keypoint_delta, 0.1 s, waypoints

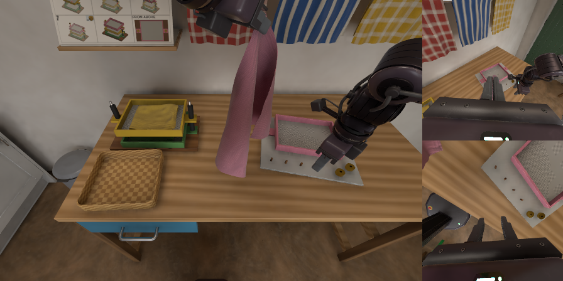R 304 414 303, 0 100 8, 76 -5 64, 36. L 80 93 345, 66 50 56, 65 0 -76, 2. Base. Head 0 47. Camera 595, 0 73 68, 100 0 0

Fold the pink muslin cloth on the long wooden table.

R502501500497499502498499501 L501501500497498505503499498 B500500500 E501502
